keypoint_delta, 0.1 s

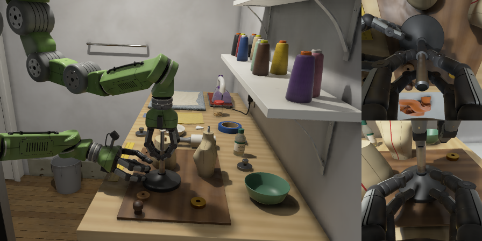R -95 454 826, 96 29 -5, -5 0 -100, 25, tips 18 -21 146, 18 21 147, -18 21 146, -18 -21 146. L -44 390 805, 1 100 0, 100 -1 -7, 12, tips 19 14 146, 18 -15 146, -18 -6 143, -18 6 143. Base. Camera 1410, 1 33 94, 100 -4 0

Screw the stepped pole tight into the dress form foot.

R500502499501501500500501500t500500500i500499499m500501501r500499500 L493501503484500491513499507t500488495i500516493m500507496r500493496 B500500500
